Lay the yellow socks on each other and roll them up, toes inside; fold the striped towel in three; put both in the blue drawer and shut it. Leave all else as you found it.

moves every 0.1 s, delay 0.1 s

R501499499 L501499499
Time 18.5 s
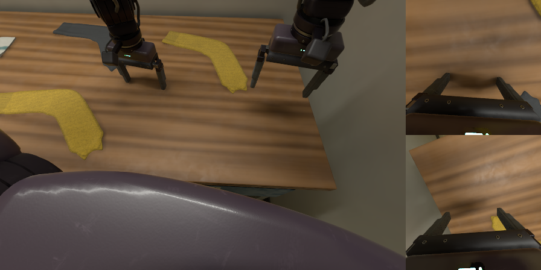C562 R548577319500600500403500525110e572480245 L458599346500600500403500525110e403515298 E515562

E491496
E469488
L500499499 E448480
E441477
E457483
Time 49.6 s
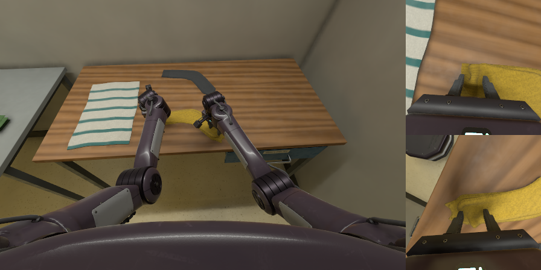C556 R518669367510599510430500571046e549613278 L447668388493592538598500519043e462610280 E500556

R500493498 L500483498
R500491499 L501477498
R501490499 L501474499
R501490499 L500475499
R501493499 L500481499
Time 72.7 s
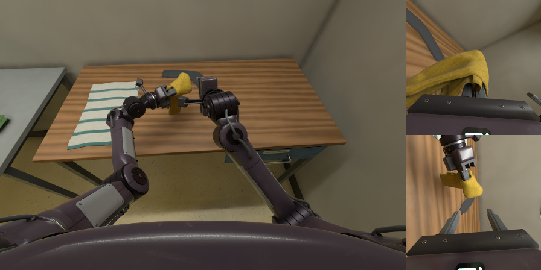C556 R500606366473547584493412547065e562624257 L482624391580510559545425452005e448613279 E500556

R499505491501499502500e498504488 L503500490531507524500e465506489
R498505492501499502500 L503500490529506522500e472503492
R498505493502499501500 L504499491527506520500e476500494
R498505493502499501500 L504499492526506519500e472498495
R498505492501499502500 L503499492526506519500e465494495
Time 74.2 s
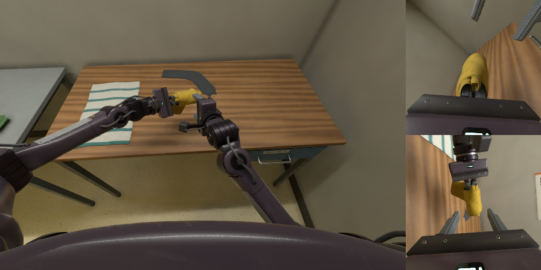C556 R496614356464539585498409541065e566627243 L487625379585518550517579442005e395583280 E500556

R499501496 L501501495513504509500e503473516
R500501496 L501501496508503506500e504483511
L501500497504501503500e503493506
hold
hold
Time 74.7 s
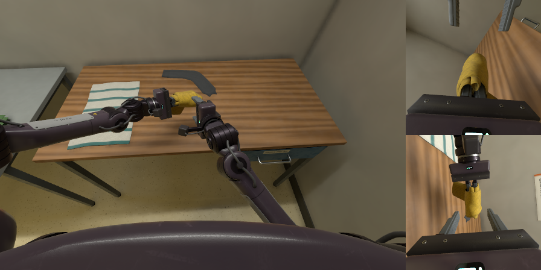C556 R495615355463538585498408540065e566627241 L487625377585519549502592460005e395570286 E500556

hold
hold
R501500499
R501500500 L502500499
hold
hold
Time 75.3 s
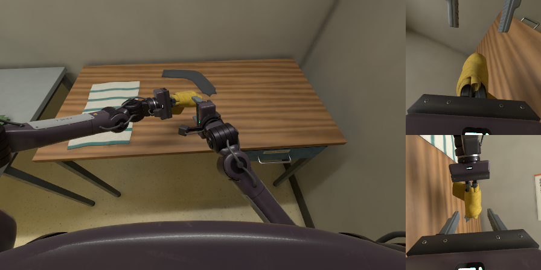C556 R495615355463538585498409540065e566627242 L487625377585519549502591460005e395570286 E500556

hold
L501499499
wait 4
R500501502
R498503506
R495505512
R493507517501499501500
R492508520
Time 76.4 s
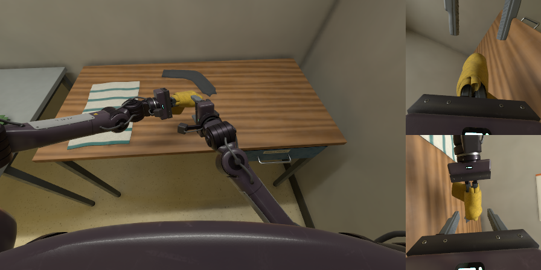C556 R493617360463538585498408540065e563627245 L487625377585519549502591460005e395570287 E500556

R491509522
R491508521
R492507518
R495506513
R498503507
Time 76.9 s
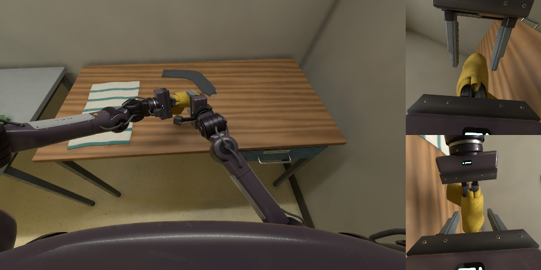C556 R488622371462537585498408540065e557625252 L487625377585519549502591460005e395570286 E500556

R500501502
hold
hold
R501499499500499500460
R501499499500499500460
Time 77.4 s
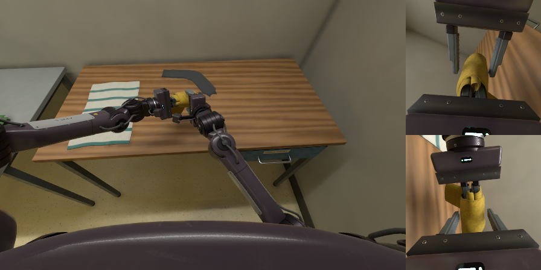C556 R487623373462537584498408540065e557625253 L487625377585519549502591460005e395570286 E500556

R501499499500500500460
hold
R501499499500500500460
R501499499500500500490
R501499499500500500490
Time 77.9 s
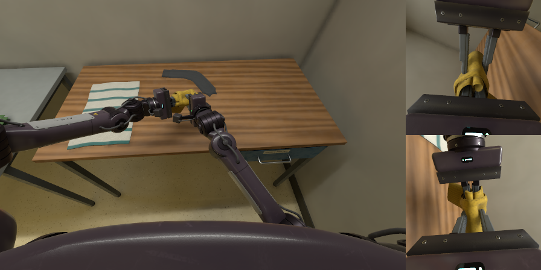C556 R488623372462538584498408540027e557625253 L487625378585519549502592460005e395570286 E500556

R500499500500500500490
R500499500500500501490
R500499500500500501490
R501500499500500500490
R501499500501500500490
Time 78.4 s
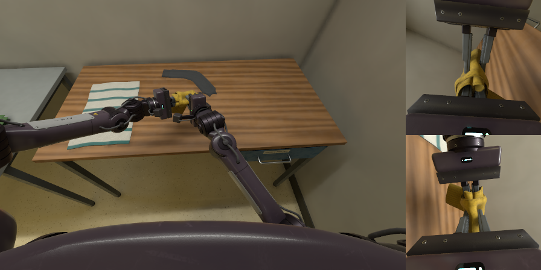C556 R488623372462538584498409540014e557625252 L487625378585519549503592460005e395570286 E500556

R500499500501500500494
R500499500500500500494
R500499500500500500490
R501498500500500500494
R501498500501500501494 L502499497500501500510
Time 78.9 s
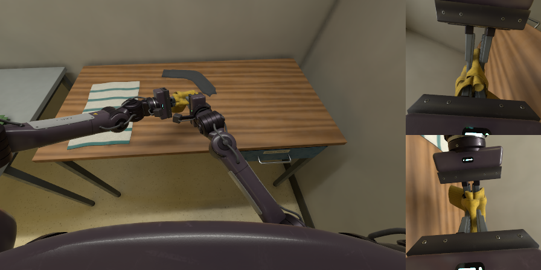C556 R488623372462538584498408540012e557625252 L487625378585520549502592460005e395570286 E500556

R501498500501501501493e501498504 L502499497500501500509
R501499500500501500493
R501499500500500500493
R501499500500500500494
R501497501501500501494 L502501497
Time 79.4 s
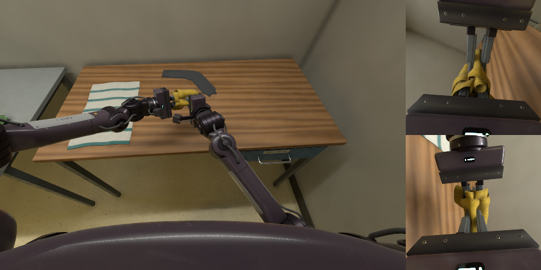C556 R488624372462538584498409541012e558625253 L487625378585519549502592460013e395570286 E500556

R501497501501500501494
R501497500 L499501495499500500500
L494500492498500499500e497497498
L487498488496500498500e493493495
L481497485494499497500e488491490
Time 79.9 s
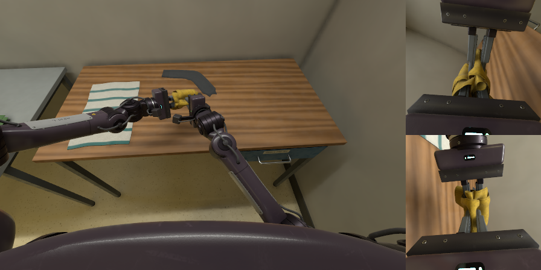C556 R487624372461538584497409541011e557625253 L485625376585519549504591458013e394569286 E500556

L477496484493499496500e485493485
R506499503 L475495483492499496500
R506501500500502499500 L476493483493499496500
R510505495498502497500 L477491485495499497500
R520510490495504494500 L478488486496500498500
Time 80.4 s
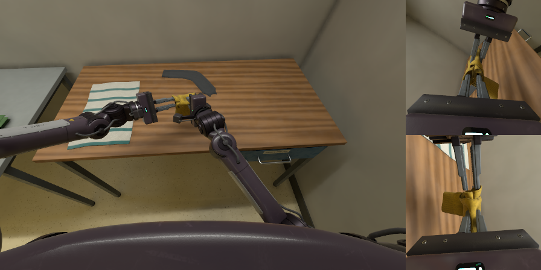C556 R489625372464540584497409541011e559625252 L471621368585519549512584447014e385564275 E500556

R529516486492506491500 L480485487498500499500
R534521485491507489500 L483485489
R532525486491507489500e517499501 L487488491
R522528493493505492500e511498504 L492492494
R510530501495503495500e502499505 L496496497
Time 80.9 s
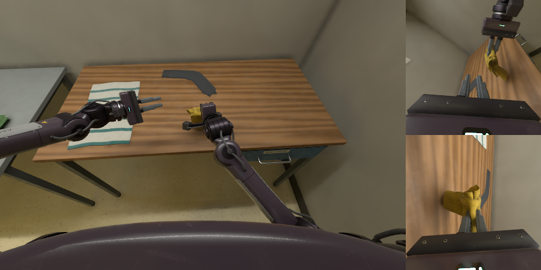C556 R504637366481556580487417555011e566625251 L462615363585519549513583445014e379560267 E500556

R500532507e494499505
R495532510e490499505
R494529511e489499506
R495526510e490499508
R497524509 L501498498
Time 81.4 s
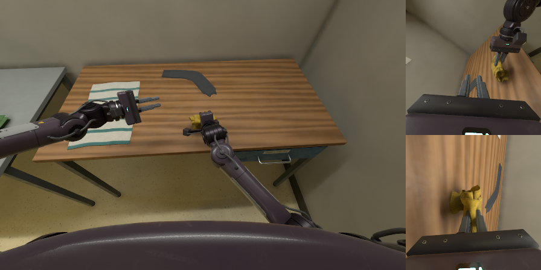C556 R502654372483558579486419557011e562625254 L462615363585519549513583445014e379560266 E500556

R499522508
R499519506
R499517503
R501512500
R501507499500500500523
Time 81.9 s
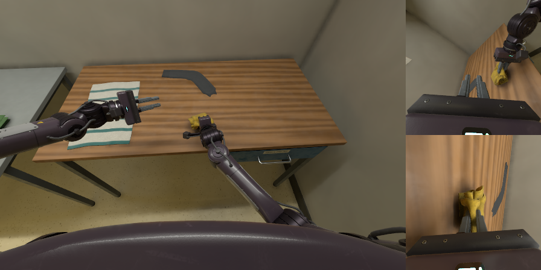C556 R502664375483558579486419557011e559624255 L462615363585519549513583445014e379560266 E500556

R501504498
hold
hold
hold
hold
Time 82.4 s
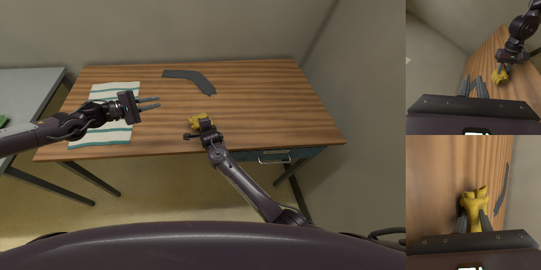C556 R501666375483558579486419557033e559625255 L462615363585519549513583445014e379560266 E500556

R501499499
R501497496
R502494492
R503490488
R504486484
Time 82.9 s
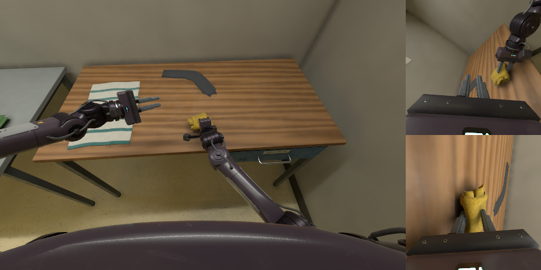C556 R502664372483559579486419557034e560625254 L462615363585519549513583445014e379560266 E500556

R505480482e511502491
R505473484e511501494
R504470488e507500497
R502469492e504499501
R502476494
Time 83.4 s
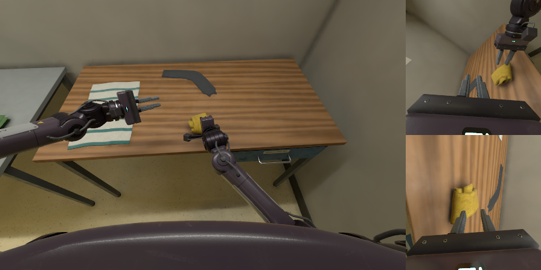C556 R504649365483559579486419557034e566626249 L462615363585519549513583445014e379560266 E500556

R501484497
R501491498
hold
hold
hold
hold
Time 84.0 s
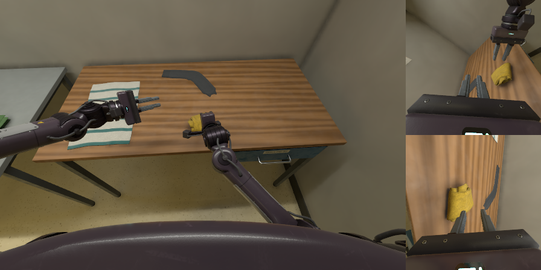C556 R504645364483559579486419557034e566626249 L462615363585519549513583445014e379560266 E500556

R509500497501499498503 L497499497497501499526
R519501494501498496500 L492499495494502498500
R532503490502496493500 L485499492491502496500
R542504487504494490500e535496482 L478499489488503494500
R549505485504493488500e542492479 L475500487486504494500
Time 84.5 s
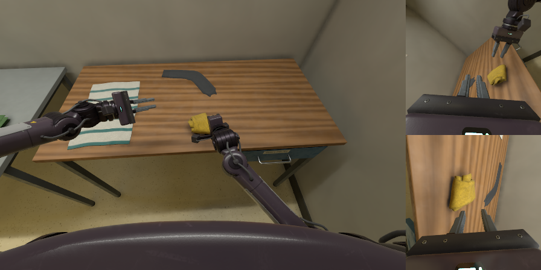C556 R517646360485557580474419553037e577625243 L455615360588520543515573434022e378559263 E500556

R551505484504493487500e542488478 L474500487485505494500
R552506484504493487500e542484478 L474499487484505493500
R552506484504492486500 L473500487483505493500
R551507484504491484500 L474501487482504494500
R551508483504490482500 L475501487481504495500
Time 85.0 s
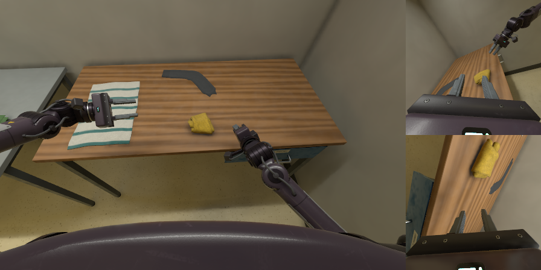C556 R542649352487555582448425542037e596618233 L441615354593520530517550415040e376559260 E500556

R551509483504489481500e542465487 L476501488480504495500
R551510483504489480500e539461490 L476501488479504495500
R550513482505487476500e534461492 L478502489478503496500
R548515481505485472500e529461496 L481503490478502498500
R546518480505482468500 L484503491477501499500
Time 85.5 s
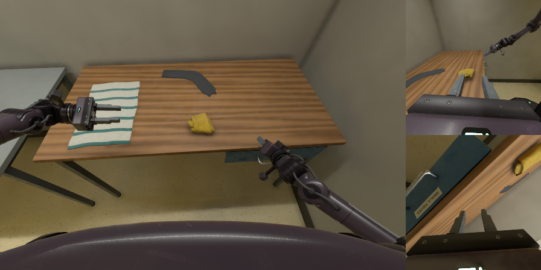C556 R572657342491553585412457517037e621593225 L426617347597521514513506401040e376559261 E500556

R544520480505480464500 L486503492476500500500
R537523480505478461500 L489505492475500501500
R530524481504477458500 L491504494475500502500
R523525482504476456500 L493505495475498504500
R517526484504474455500 L497506497474496506500
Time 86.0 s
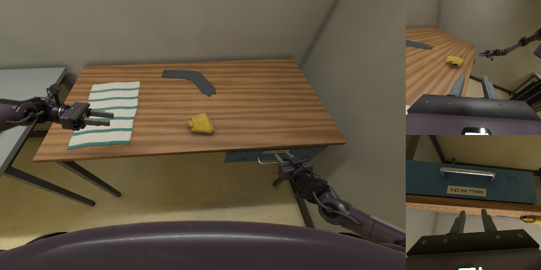C556 R591670332493551585408531474037e627583226 L420620344596528504516460410040e378556267 E500556

R512527485503473454500 L501507498474494507500
R507527485503474454500 L505507499474493508500
R503526486503475456500 L506508500474494509500
R501524488502477459500 L505507500476494509500
R501518492502482469500 L504504500482495507500
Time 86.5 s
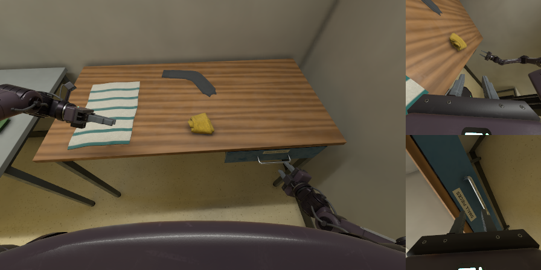C556 R594684324495552585482583448037e624589227 L422624344590543498534426442040e381551273 E500556

R501511494501488480500 L503503499488497504500
R500505496500494490500 L501501498494499502500
hold
L501499499
hold
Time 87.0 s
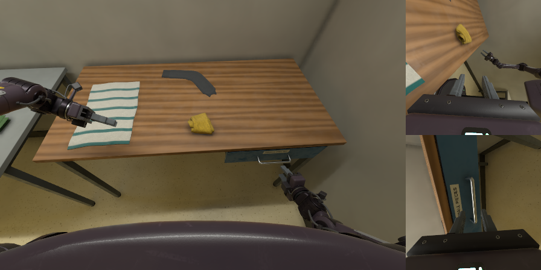C556 R594687323495552585504585448037e624590228 L422625344589546495538421452040e383550275 E500556

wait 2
L500499499
R499499499 L499499499
hold
R500500499
hold
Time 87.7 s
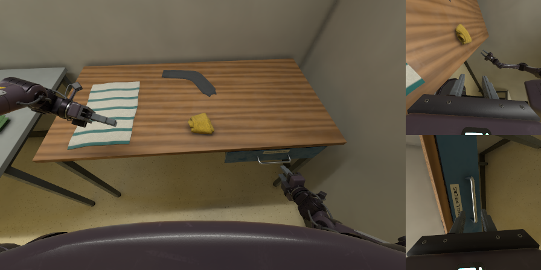C556 R594687323495552585504585448037e624590228 L422625344589546495538421452040e383550275 E500556

hold
R500502504
R499505509
R499509516
R499512521
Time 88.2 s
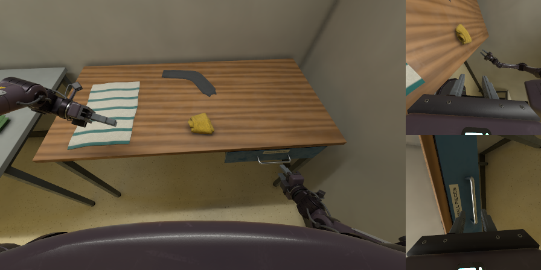C556 R594689326495552585504585448037e621594229 L422625344589546495538421452040e383550275 E500556

R498513523
R498513523
R499511520
R499509515
R500506509
